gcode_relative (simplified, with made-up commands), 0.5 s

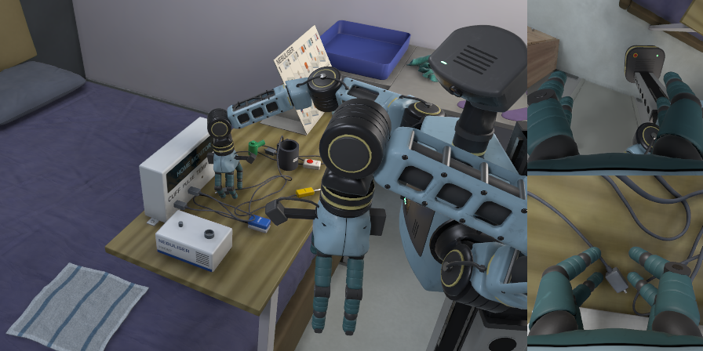R 533 -380 19, -16 3 -99, 18 98 0, 32, tips 18 -24 131, 19 24 131, -19 24 131, -19 -24 131. L 322 349 437, 0 0 -100, 0 -100 0, 112, tips 19 66 131, 19 -66 131, -19 -66 131, -19 66 131. Base. Camera 404 812 932, 2 -81 -58, -100 -6 4

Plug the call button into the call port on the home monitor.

T1 G91 G1 X-17.0 Y-39.9 Z57.1 A-0.4 B-1.1 C-5.8 S27.8
T1 M100 (thumb) 0.0 1.5 0.1
T1 M100 (index) 0.0 -2.0 0.3
T1 M100 (middle) 0.0 -1.6 0.5
T1 M100 (ring) 0.0 1.3 0.5
T2 G91 G1 X-0.1 Y0.3 Z0.0
